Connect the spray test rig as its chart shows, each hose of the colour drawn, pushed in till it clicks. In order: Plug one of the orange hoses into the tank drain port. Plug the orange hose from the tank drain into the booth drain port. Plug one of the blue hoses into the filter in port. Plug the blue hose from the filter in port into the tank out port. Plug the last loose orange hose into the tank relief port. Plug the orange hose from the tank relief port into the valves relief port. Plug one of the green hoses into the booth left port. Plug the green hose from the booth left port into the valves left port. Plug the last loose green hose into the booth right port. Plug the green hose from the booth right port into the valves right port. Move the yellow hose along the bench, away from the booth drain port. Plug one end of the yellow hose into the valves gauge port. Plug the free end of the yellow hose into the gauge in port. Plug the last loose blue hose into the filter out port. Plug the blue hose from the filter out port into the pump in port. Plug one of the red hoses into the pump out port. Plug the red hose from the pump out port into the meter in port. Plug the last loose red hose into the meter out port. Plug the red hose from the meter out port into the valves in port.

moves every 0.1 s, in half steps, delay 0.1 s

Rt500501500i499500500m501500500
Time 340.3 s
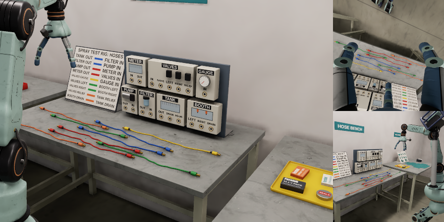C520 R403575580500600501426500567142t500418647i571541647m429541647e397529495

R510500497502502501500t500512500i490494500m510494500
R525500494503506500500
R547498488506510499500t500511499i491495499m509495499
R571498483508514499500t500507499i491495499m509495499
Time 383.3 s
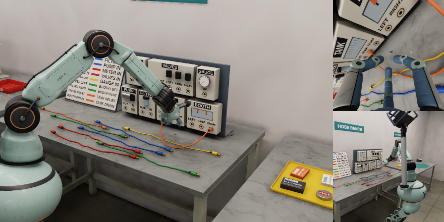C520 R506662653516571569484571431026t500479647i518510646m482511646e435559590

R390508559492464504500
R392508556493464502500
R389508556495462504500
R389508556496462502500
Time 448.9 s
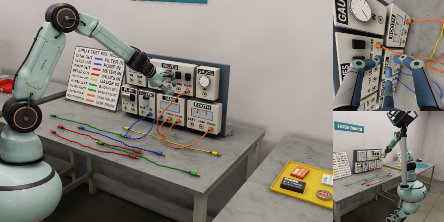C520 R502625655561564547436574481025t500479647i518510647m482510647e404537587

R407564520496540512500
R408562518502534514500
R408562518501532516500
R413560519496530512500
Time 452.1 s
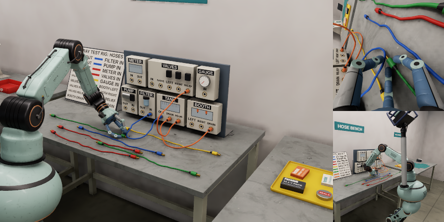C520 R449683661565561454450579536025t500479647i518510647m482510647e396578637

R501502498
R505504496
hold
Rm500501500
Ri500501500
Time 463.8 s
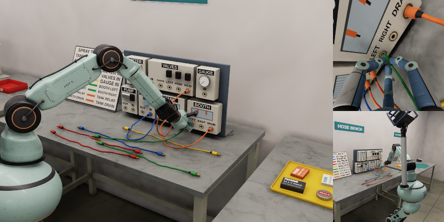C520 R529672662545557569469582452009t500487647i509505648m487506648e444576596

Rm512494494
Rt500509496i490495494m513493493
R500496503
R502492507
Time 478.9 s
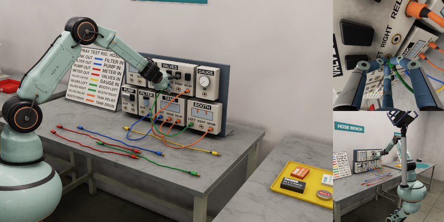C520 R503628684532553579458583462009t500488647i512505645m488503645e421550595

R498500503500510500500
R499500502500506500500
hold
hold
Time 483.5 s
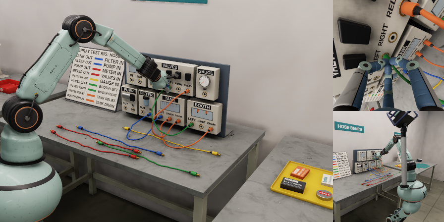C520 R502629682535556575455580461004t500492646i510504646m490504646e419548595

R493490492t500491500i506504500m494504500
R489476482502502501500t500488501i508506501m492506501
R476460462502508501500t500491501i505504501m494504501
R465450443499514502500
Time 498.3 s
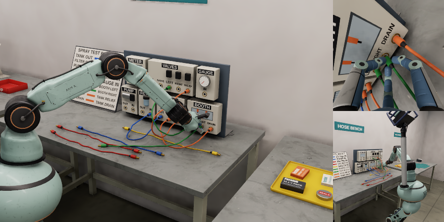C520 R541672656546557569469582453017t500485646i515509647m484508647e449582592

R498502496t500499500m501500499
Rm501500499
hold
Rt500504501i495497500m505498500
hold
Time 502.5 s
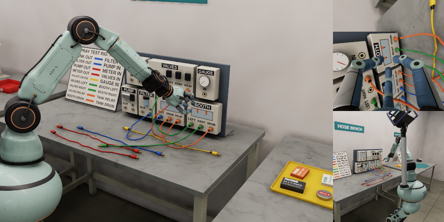C520 R526633640567559546429569514025t500479647i518510647m482510647e420545586

R472390497537548518500
R466396495542546517500
R458402493547546518500
R439420491541552521500
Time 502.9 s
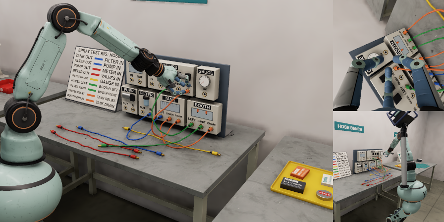C520 R519610638574554539434548558025t500479647i518510647m482510647e404535581

R416440489534556528500
R398468488532550527500
R388490485534542528500
R386500484534538528500
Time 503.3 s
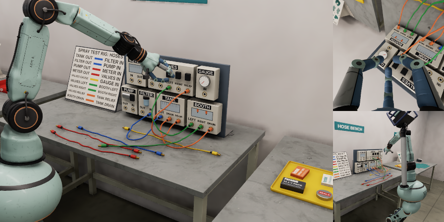C520 R498602635575561527455516588025t500479647i518510647m482511647e387528574

R386502484531536529500
R386504484527534531500
R385506486527534533500
R388516485528538539500
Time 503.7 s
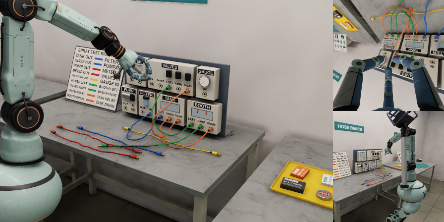C520 R473602631567570523480487597025t500479647i518510647m482511647e373525562

R398530488523542545500
R418556493517548553500
R440582497509552557500
R462600501502556560500
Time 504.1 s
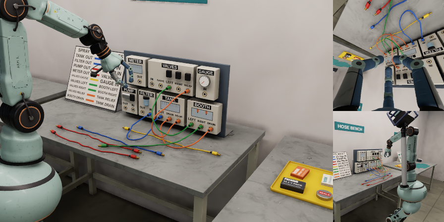C520 R455614628545588514523473594025t500479647i518510647m482511647e372525561

R476608505498558559500
R484610505494560558500
R485610504491564558500
R486612502489566557500
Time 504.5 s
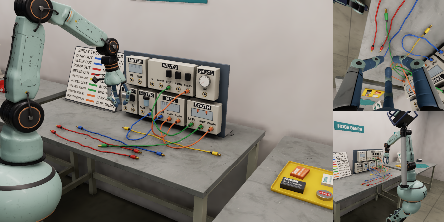C520 R449638629506600499570496571025t500479647i518510647m482511647e391531580

R487610500488568556500
R487612500485570556500
R487606500485568556500
R483600499484566554500
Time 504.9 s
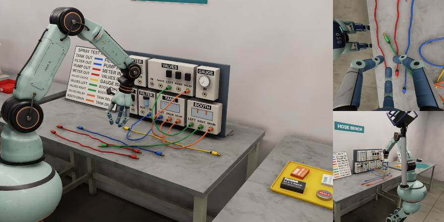C520 R445662629462592497589537526025t500479647i518510647m482511647e416546595

R482582501485556546500
R479560501488540536500
R483534502493524522500
R490516500497512510500
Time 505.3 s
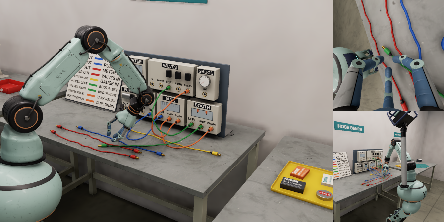C520 R440675630438579505578562494025t500479647i518510647m482511647e430560600

hold
R498500499
hold
hold
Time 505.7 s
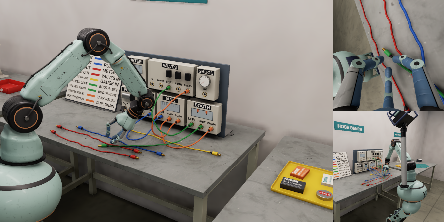C520 R440675630438578506578563493025t500479647i518510647m482511647e430561600

R494502501501500506500
R487506500502500511500
R478510499502498517500
R473514499501498521500
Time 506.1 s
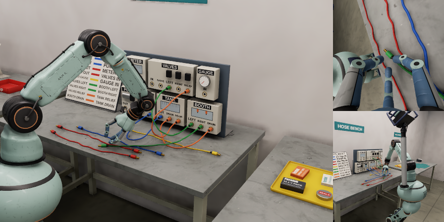C520 R437676630432573506573568494025t500479647i518510647m482511647e432563601

R470516500502500524500
R474518501501500521500
R483520499502500514500
R493522500501500506500
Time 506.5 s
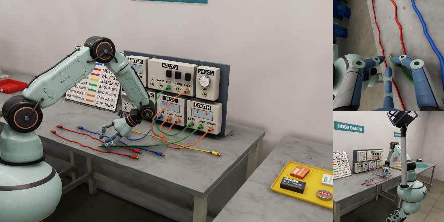C520 R431680630422562506562578495025t500479647i518510647m482511647e436571603

R499516492
R499508484
R500508487
R499510494i500501500
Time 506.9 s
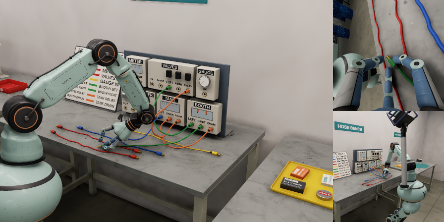C520 R431683628422562506562579495025t500479647i518510647m482511647e438572603

R500508500
hold
Rm501501500
hold
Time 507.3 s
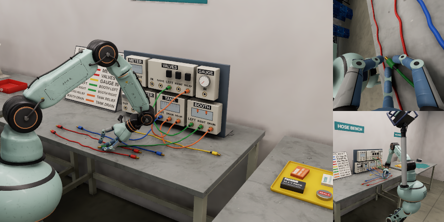C520 R431683628422562506562578495025t500479647i518509646m481509646e438573603

Rt500509500i491496500m509496500
Ri485493495m515493495
Ri484492494m516493494
Ri482491489m519491489
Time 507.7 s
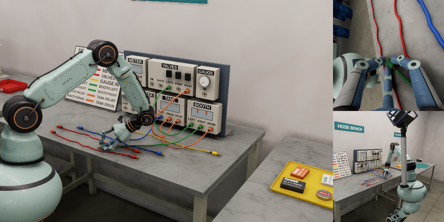C520 R431684628422562506562578495012t500487647i513505646m486505646e438573603

Ri482494490m519494490
Rt500502499m518496490
Rt500503498i482497491m518497491
Rt500504498
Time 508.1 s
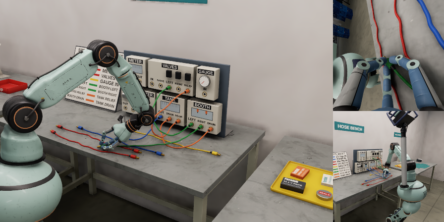C520 R431684628422562506562578495010t500487647i513503646m487503646e438573603

Rt500504497
hold
hold
R500498500
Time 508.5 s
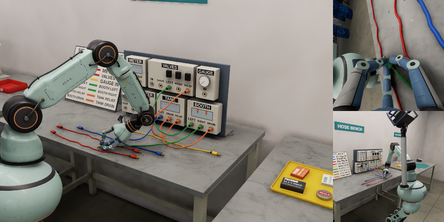C520 R431684628422562506562578495010t500488646i513503646m487503646e438573603

R500494500
R500486500
R500478500
R506466505
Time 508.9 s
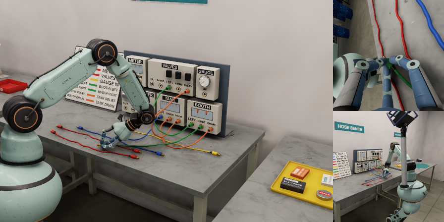C520 R431681628422562506562578495010t500488645i513503646m487503646e437571602

R514460508
R514466508
R510476507
R506488505
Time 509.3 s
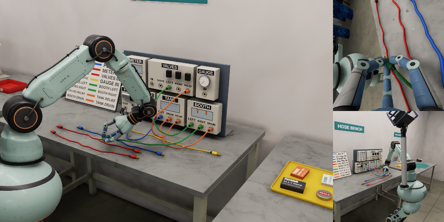C520 R433673629422562506562578495010t500489645i513503646m486503646e435567601

hold
hold
R507488500500508497500
R517472501498522493500
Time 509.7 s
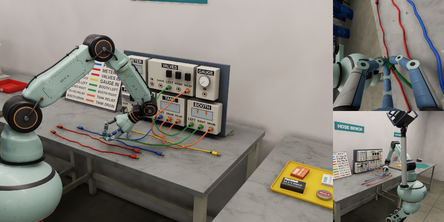C520 R434672630422563508562578493010t500488645i513503646m486503646e435566600

R531448499498540486500
R545426497497556480500
R551414496497564478500
R554410498500568477500
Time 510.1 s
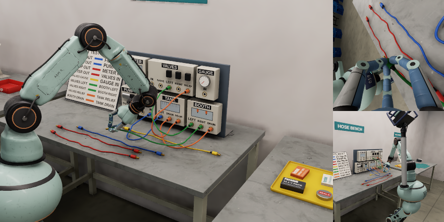C520 R444658630440572534564569467010t500489645i513504646m486503646e426550588

R553408500501568478500
R556406500502568481500
R558412504505566486500
R563414510510568487500
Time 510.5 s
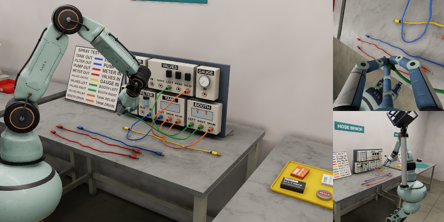C520 R457638631474577558549562439010t500489645i513504646m486503646e408536578

R567424521512566491500
R571436529512564497500
R577450541516560502500
R584464551518556506500
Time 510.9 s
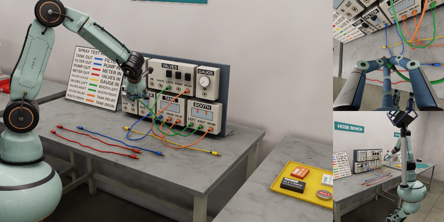C520 R473623637508571570517568429010t500489645i513504646m486503646e399531575

R582482560517550511500
R584492569518548513500
R582500570519546515500
R580506571521544516500
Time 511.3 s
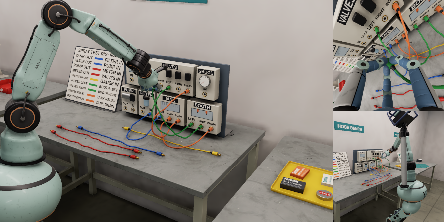C520 R492620651527563573485577438010t500489645i512504646m486503646e406535579

R569514568521540516500
R557524561518536516500
R544532554515530516500
R532536547511524516500
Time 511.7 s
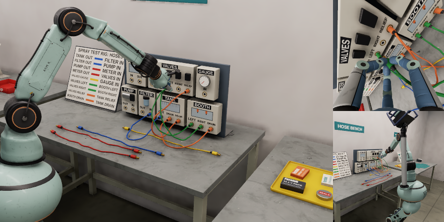C520 R505624663538558572460581456009t500489645i512504646m486503646e415542587

R521534536508518513500
R515526526506514509500
R508514513504508505500
hold
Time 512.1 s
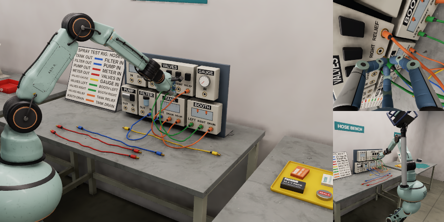C520 R509629669541558570449579465009t500489645i512504646m486503646e419546591

hold
R507500510498498499500
R515500519
R520502520497498500500
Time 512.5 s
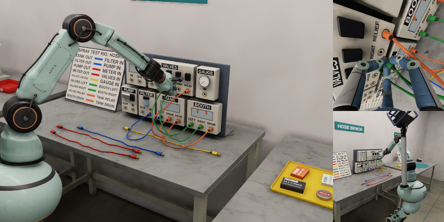C520 R511629671541558570450579464009t500489645i512504646m486503646e420548592

R517500518
R511502516
R505504516
R504500515499500502500
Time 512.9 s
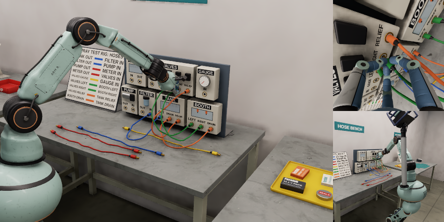C520 R513630675540559570450578463009t500489645i512504646m486503646e423551594

R506494512499502502500
R503496510505508496500
R498502509512512491500
R501508506516502489500t500498502
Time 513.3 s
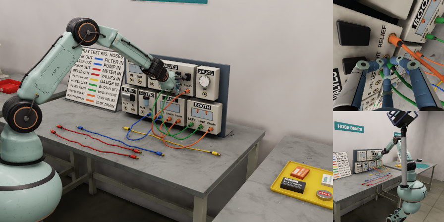C520 R514629676545556570450580468009t500490645i512505646m487503646e422550595

R506506502514490491500t500497504
R509500502504484498500t500496505
R508498503492484504500t500497504
R505496504492496504500t500499501
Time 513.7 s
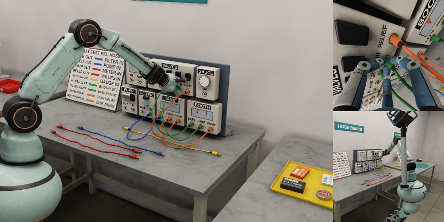C520 R514629676539553575454582466011t500486649i512505646m487503646e425552594

R501498506497510500500t500501498i482494490
R499500504500510500500
hold
Rt500503497
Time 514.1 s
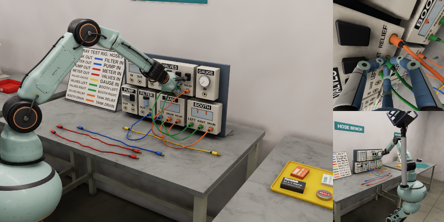C520 R514629676542554573452581467011t500487648i512505646m487503646e424551594

Rt500502498
Rt500501499i485495492m514496493
Rt500499501i494498498m506499498
Rt500498501i501500500m499500500
Rt500496501i503502500m498502500
hold
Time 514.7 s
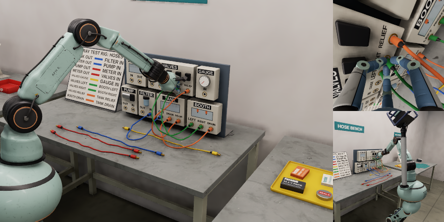C520 R514629676542554573452581467013t500487647i514506647m485503646e424551594

Rm499501500
hold
R498502496500496500500t500498501
R494502491499490502500
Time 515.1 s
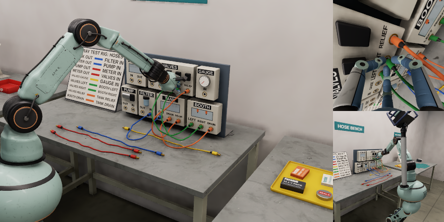C520 R515629677542554573452582467016t500485647i515507646m484504646e424552594

R492504484496488502500i499500500m501499500
R492504481497488500500
R494502488499492502500
Ri498499500
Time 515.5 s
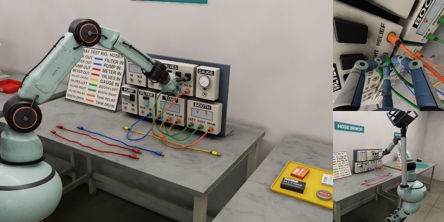C520 R513630674536556575455581462016t500483648i514507646m485503646e425551593

Rt500499499i498500500m501502500
Rt500500499i499501501m501504501
R500500500t500505499i498501501m503504501
Rt500506500i496499501m505501501
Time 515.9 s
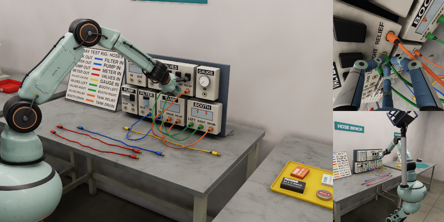C520 R513630673535556575454580461015t500483647i513507646m486505646e425551592

Rt500506500i496498500m505499500
Rt500500499i495497500m505498500
Rt500505497i495497497m505497497
Rt500508496i492495495m509495495
Rt500509496i491495494m510495494
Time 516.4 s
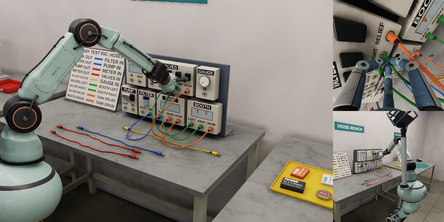C520 R513630673535556575454580461008t500488646i510506647m489506647e425551592

R500498503t500509496i490494494m510495494
R502494507m510494494
R507492510t500509496i489493493m511493493
R512494514m512493493
R513498520
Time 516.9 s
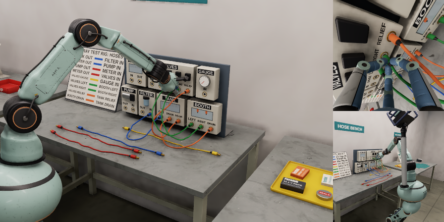C520 R513629674535556575454580461007t500491646i510507647m489507647e425552593

R512500524t500503499i493494496m507494496
R510498523
R508496516
R508500516t500502499
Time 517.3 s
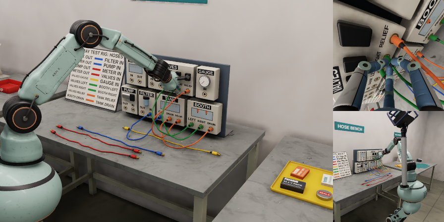C520 R514628675535557575454580461008t500493645i510510647m489510647e426553594

R506504515
R502506507
R495504496
R493502492m507493496
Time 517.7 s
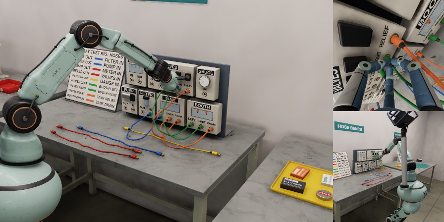C520 R514629675535556575454580461008t500492645i510508647m489508646e425552593

Rt500504498i492495497m507496497
hold
hold
Rt500506497i491496495m508498496
